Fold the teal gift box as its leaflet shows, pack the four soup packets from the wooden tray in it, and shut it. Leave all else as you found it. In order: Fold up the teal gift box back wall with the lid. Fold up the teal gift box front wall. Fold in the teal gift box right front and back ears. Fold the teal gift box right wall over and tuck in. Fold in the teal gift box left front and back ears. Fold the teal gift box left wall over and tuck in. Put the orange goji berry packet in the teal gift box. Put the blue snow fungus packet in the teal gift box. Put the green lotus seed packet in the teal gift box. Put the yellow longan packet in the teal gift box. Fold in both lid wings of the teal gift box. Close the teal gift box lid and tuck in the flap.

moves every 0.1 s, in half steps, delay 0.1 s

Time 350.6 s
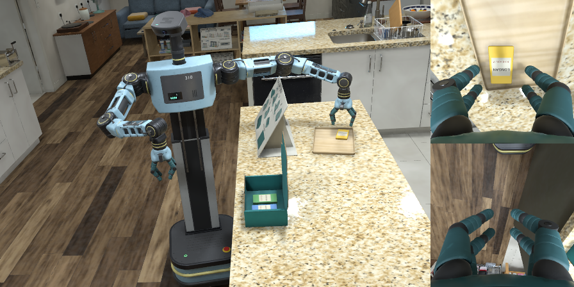C527 R422732634500600500599500511026t519479631i519521631m481521631r481479631e362690680 L637743745499600500407499537070t519543631i519457631m481457631r481543631e566667766

hold
hold
L493522493t500497500i500504500m500504500r500496500
L487544485t500492500i500512500m500512500r500488500
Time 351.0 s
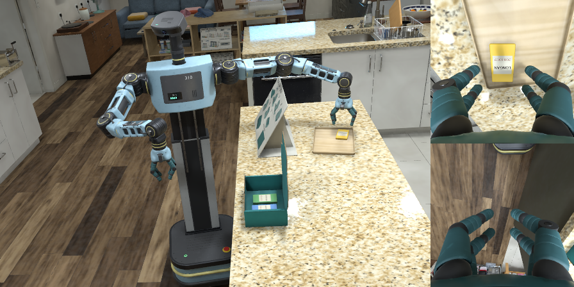C527 R422732634500600500599500511026t519479631i519521631m481521631r481479631e362690680 L638743745500600500407500537070t519543631i519457631m481457631r481543631e566668766

L482560478500498500500t500496500i500505500m500505500r500495500
L483560480t500499500i500499500m500499500r500501500
L488552486t500502500i500496500m500496500r500504500
L493542493
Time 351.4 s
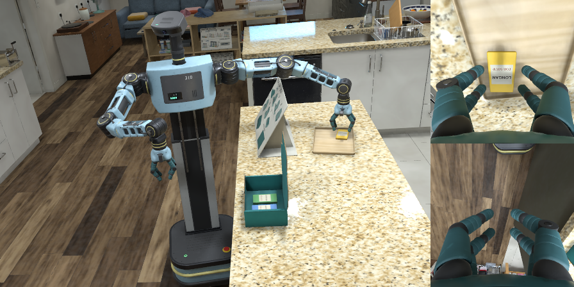C527 R422732634500600500599500511026t519479631i519521631m481521631r481479631e362690680 L636753742500600500407500536061t519539631i519462631m481462631r481538631e567670762

L494536499
L497532502
L497522502
hold
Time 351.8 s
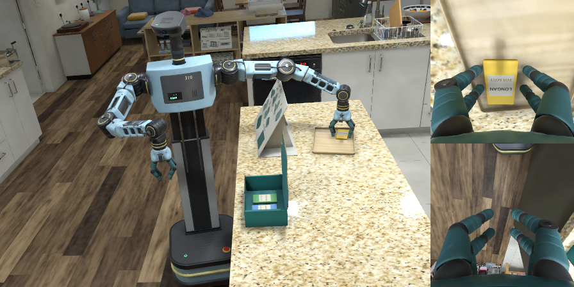C527 R422732634500600500599500511026t519479631i519521631m481521631r481479631e362690680 L635759741500600500407500536063t519540631i519460631m481460631r481539631e567673758

hold
Lt500495500i500505500m500505500r500495500
hold
Lt500495500r500495500
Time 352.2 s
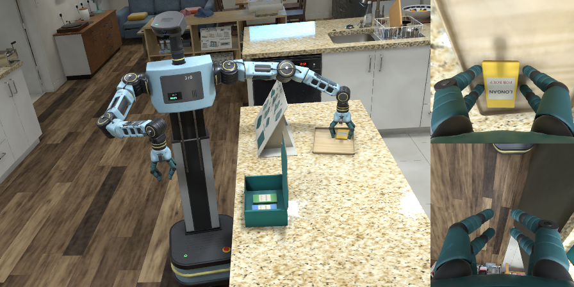C527 R422732634500600500599500511026t519479631i519521631m481521631r481479631e362690680 L635760741500600500407500536060t519538631i519461631m481461631r481538631e567674757

Lt500495500i500505500m500505500r500495500
Lt500500501i500505500m500505500r500495500
Lt500499500i500501500m500501500r500499500
Lt500494499i500510499m500510499r500491499
Lt500487498i500519497m500519497r500482497
